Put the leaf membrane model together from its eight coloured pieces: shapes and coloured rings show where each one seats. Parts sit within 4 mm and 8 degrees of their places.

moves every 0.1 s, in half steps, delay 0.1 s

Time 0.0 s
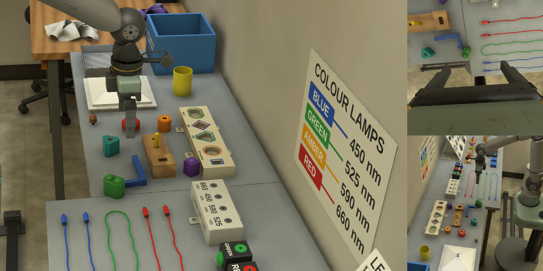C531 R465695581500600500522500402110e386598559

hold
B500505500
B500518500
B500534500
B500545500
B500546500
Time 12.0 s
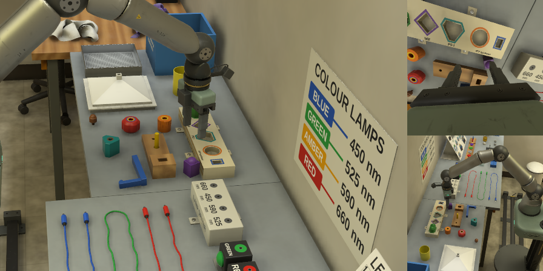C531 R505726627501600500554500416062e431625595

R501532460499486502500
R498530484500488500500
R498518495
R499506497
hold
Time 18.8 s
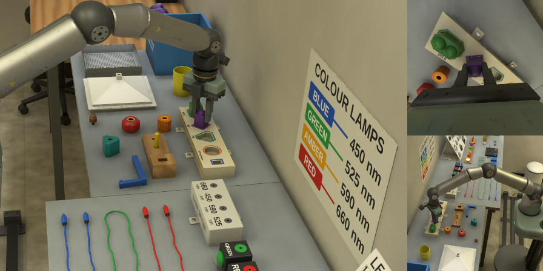C531 R511738666500600500584500446029e442649615

R500508500
R500508500
R500510500
R500510500
R500508500
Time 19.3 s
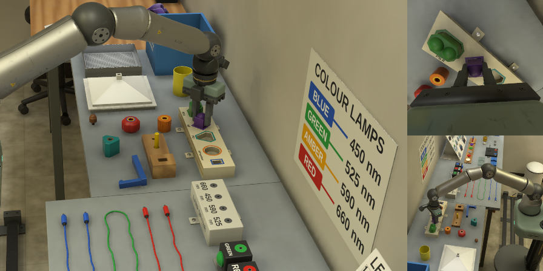C531 R511740666500600500584500446029e442650615

R500504500
R500502500
hold
hold
R500500500499500502511
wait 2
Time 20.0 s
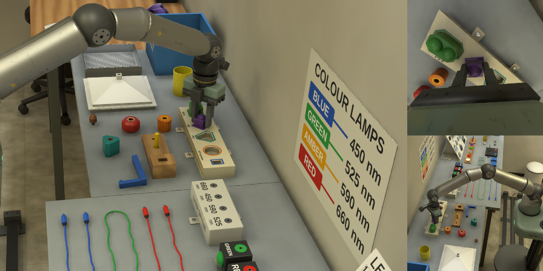C531 R511741666499600500584501446040e443651615

hold
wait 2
R500488500500500500520
R500474500
R500462500
R498456499
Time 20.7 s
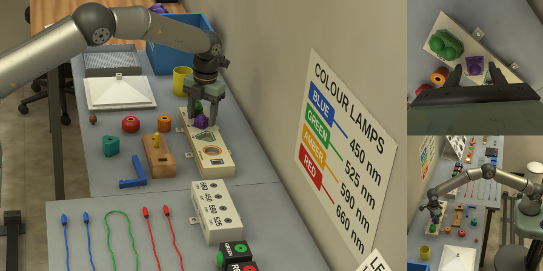C531 R511738666499600500584501446060e442650615

R482456491501502498500
R460460481500504500500
R436470471500504500500
R419484465500506500500
R411492459500506500500
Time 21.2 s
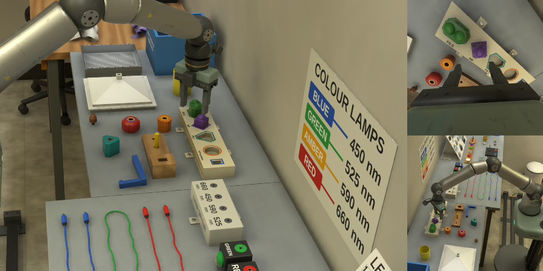C531 R502728662500600500583500444060e436636610

R411496459500506500500
R411498459499506502500
R411500459499506502500
R411502459499506502500
R410500461500506500500
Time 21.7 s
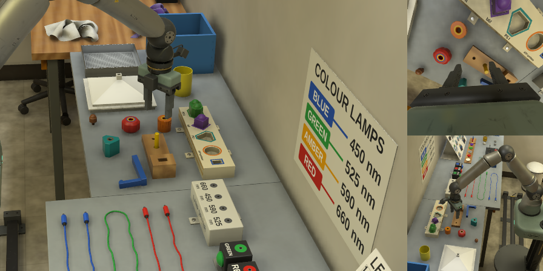C531 R478727651500600500580500439060e420618602

R410504461500506500500
R413510460499504502500
R426520465499504502500
R440530473499506502500
R462534483500506500500
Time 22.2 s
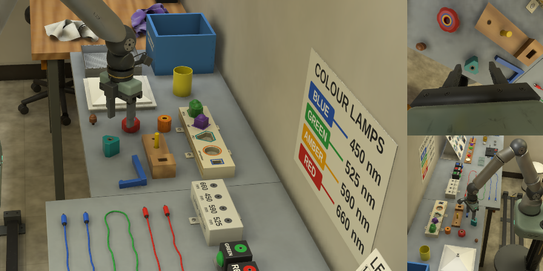C531 R454729640500600501576500436060e405608597

R481530493500504500500
R494518498
R500506500
hold
hold
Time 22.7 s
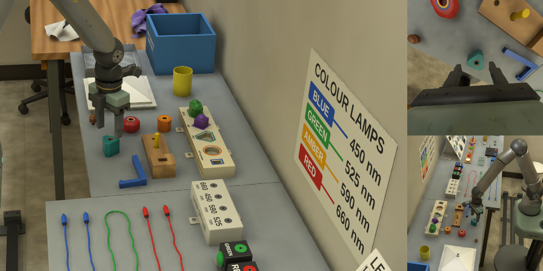C531 R449735638500600500574500433060e405608598

R500514500
R500530500
R502538501
R500538500
R499530497
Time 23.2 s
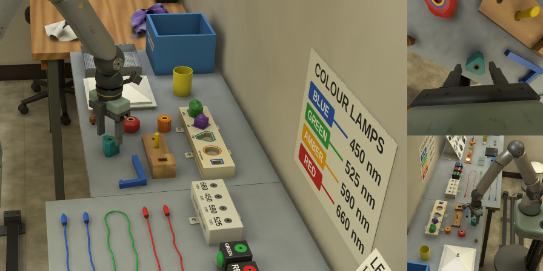C531 R449742638500600500574500433060e409610600

R500520500
R500510500
hold
hold
R500500500498500499474
hold
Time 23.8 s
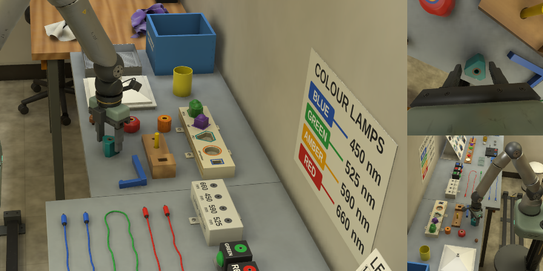C531 R449745638500600500574500433060e412612602

hold
hold
hold
hold
R500478500500500500490
R502456501500502500500
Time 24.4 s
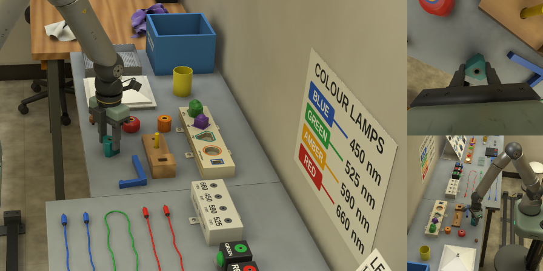C531 R449745638500600499574500433041e412612602

R504442501502514501500
R512438502500524500500
R532432506500530500500
R553434512500534500500
R575452516500536500500
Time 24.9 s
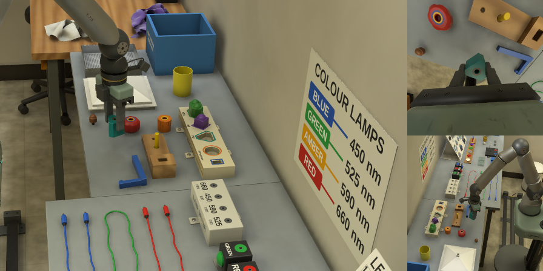C531 R454728639500600500560500420041e403607597

R587472518500536500500
R593488519500534500500
R594496517500534500500
R593500519500534500500
R593500519501534498500e557546520
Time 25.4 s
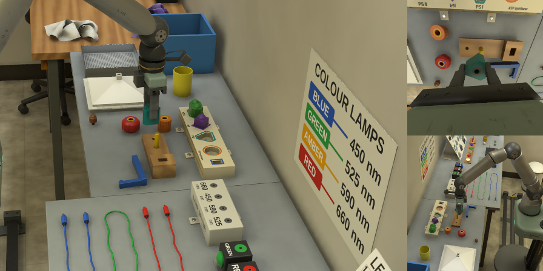C531 R478722644499600500531500405041e413613602

R593500519501534498500e557550520
R594502517501536498500
R593512519501536498500
R589520519501534498500
R573532515500534500500
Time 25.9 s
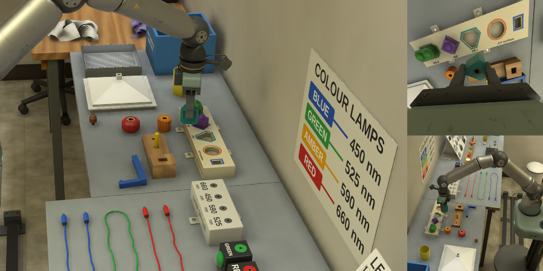C531 R504724649500600500497500400041e429628608

R554542510500534500500
R531542508501530498500
R514534503501524498500
R504518501
R500506500500504500500
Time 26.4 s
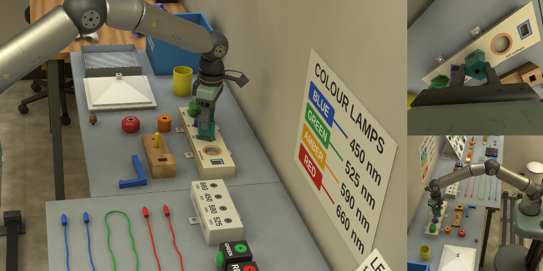C531 R514734651500600500471500404041e438642614

hold
hold
hold
R500504500
R500508500
R500510500
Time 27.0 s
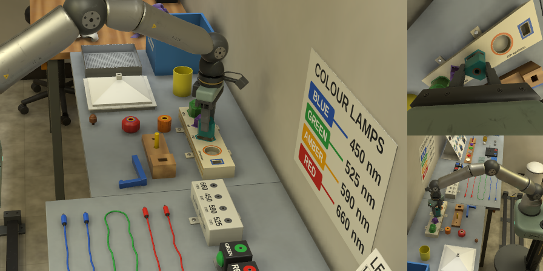C531 R514735651500600500470500405041e438643614

R498510499
R498510499
R500510500
R500510500
R500510500
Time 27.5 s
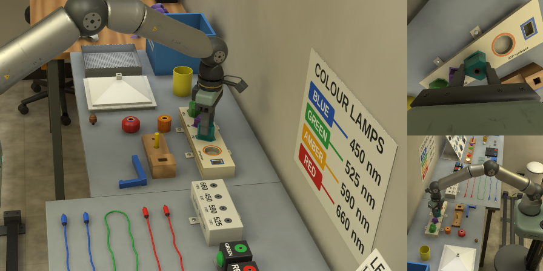C531 R514737651500600500470500405041e439644614

R500508500
R500508500
R500508500
R500508500
R500506500
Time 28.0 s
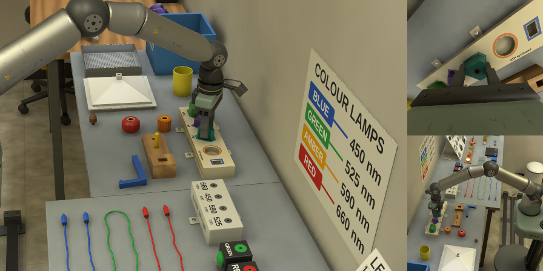C531 R514740651500600500470500405041e439645615

R500504500
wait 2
R500500500501500498511
hold
R500500500500500500500
hold
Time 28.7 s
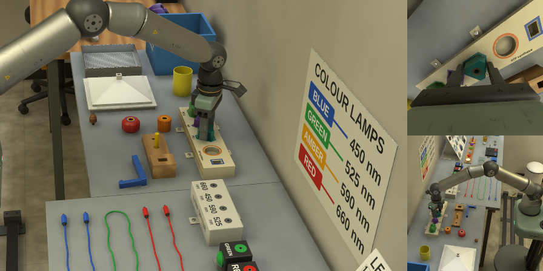C531 R514740651500600500470500405052e439645615

hold
hold
R500474500
R497450501
R481442505500498500500
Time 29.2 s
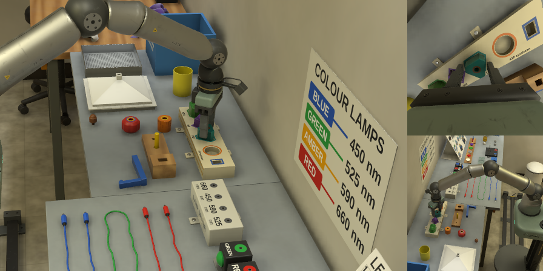C531 R514737651500600500470500405052e439644614

R459452512500494500500
R430464520500492500500
R406476526500492500500
R397488529499492502500
R394496530499492502500
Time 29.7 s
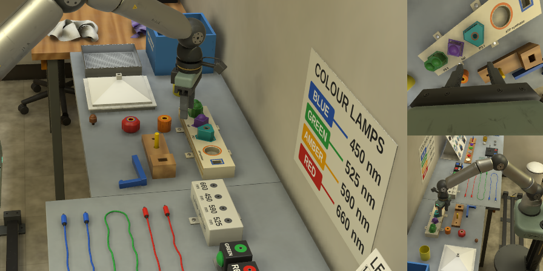C531 R497726656501600500476501403052e428630614

R394500530500492500500
R395500528500492500500
R397500529499492502500
R399502530499492502500
R396500531500492500500
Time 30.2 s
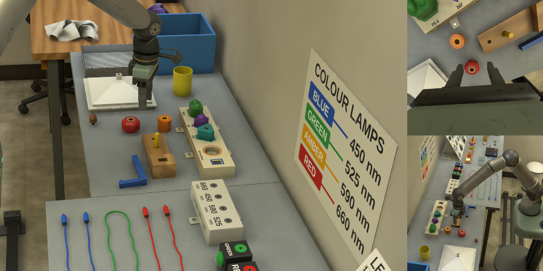C531 R468726664500600500483500401052e412618615

R394500530500492500500
R397508529499492502500
R402516527499492502500
R416530523500492500500
R435542518500492500500
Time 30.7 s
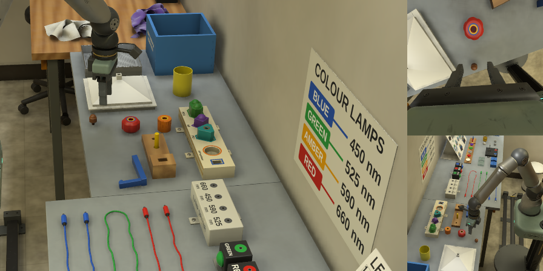C531 R440729672500600500491500400052e400612616

R464546510499494502500
R485538505499494502500
R495522502500496500500
hold
hold
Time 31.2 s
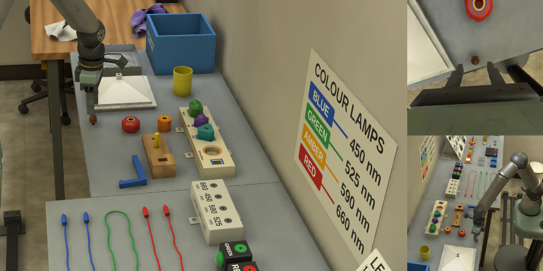C531 R433738674500600500496500400052e399614621

hold
hold
hold
R503514499500500500488
R503530499
R501538498
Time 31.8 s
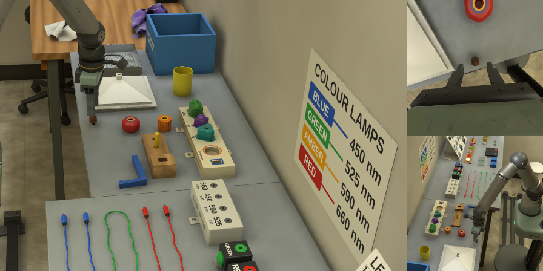C531 R433740674500600500496500400040e400615622

R500536500
R500528500
R500520500
R498510499
hold
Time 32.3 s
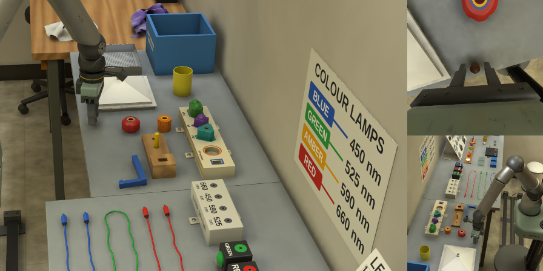C531 R433748674500600500496500400040e403618626

hold
R500500500500500500474
hold
hold
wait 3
R500478500500500500490
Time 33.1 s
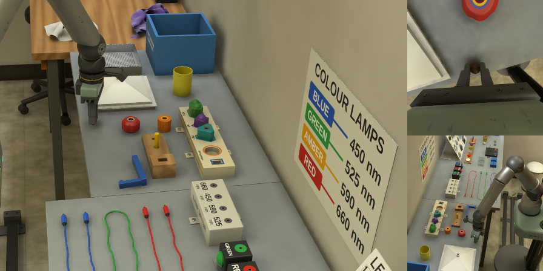C531 R433748674500600500496500400020e403619626

R503456499
R515446495
R536446490
R562454483
R585466475
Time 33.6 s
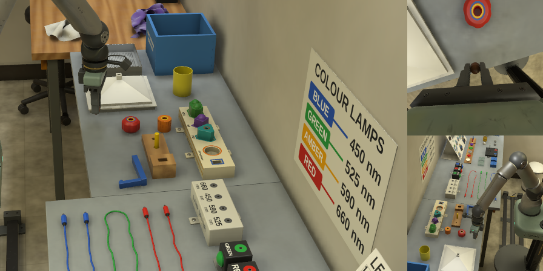C531 R437737673500600500496500400020e401614620

R596478473
R599486471
R601490472
R601490470
R599490470
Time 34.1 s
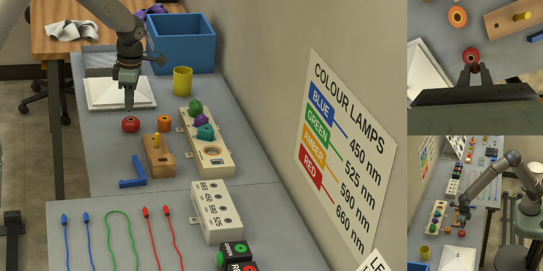C531 R463731665500600500496500400020e411617616

R599490471
R599490471
R599492471
R599492470
R599494471
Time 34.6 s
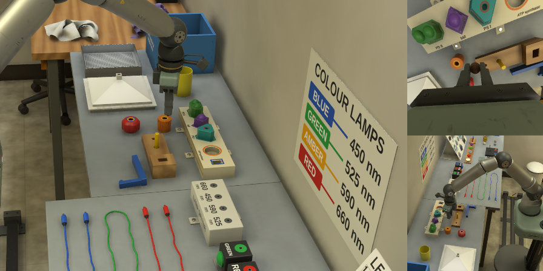C531 R490728657500600500496500400020e424626613

R589496474
R575502477
R555508485
R536514490
R516510498
